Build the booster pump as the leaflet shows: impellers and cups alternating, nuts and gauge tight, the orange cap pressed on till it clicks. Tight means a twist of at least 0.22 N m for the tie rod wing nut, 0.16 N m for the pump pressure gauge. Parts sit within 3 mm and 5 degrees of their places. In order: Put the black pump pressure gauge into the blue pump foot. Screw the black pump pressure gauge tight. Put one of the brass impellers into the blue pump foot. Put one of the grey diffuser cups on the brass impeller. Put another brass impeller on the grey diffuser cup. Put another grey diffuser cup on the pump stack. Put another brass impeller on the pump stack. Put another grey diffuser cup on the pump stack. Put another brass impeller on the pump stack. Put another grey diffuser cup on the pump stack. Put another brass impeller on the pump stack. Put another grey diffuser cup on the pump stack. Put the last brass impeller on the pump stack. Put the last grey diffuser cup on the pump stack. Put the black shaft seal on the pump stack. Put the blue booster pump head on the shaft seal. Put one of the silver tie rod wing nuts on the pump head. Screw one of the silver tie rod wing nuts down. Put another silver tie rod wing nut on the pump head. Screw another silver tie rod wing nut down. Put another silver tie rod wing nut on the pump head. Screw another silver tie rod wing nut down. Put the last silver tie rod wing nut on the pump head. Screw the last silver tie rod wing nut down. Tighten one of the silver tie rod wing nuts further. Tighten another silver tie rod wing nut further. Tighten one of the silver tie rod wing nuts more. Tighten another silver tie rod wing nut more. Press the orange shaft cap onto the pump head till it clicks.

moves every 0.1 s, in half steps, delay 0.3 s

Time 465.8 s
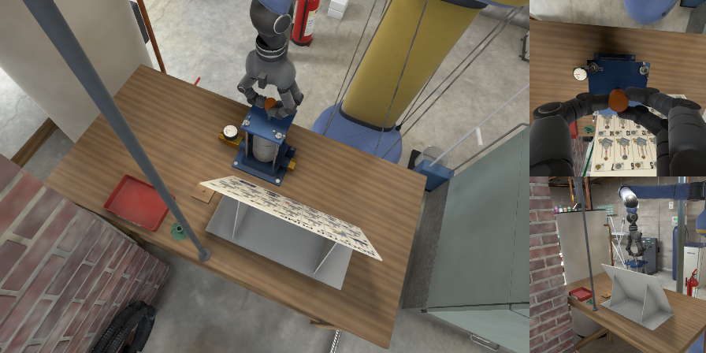C565 R511660369506600497591494460013t500479659i515519661m485510658e463543466

R503506497
R503506497
R504508500
R504508501
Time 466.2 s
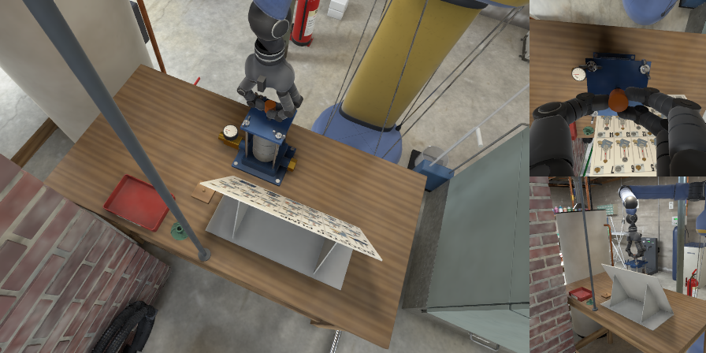C565 R511662368507600498591493460013t500479659i515519661m485510659e463544465

R504508501t500512493i500485491m500499500
R502508501
R504508501
R504508501
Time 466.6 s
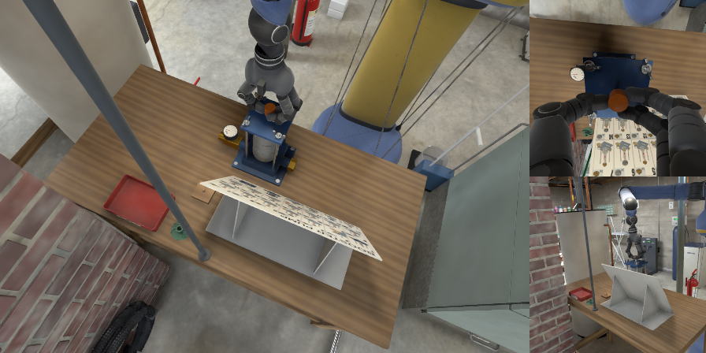C565 R511664368507600498591493460013t500479659i515519661m485510659e463545464

R504508501
R504508501
R504506501
hold
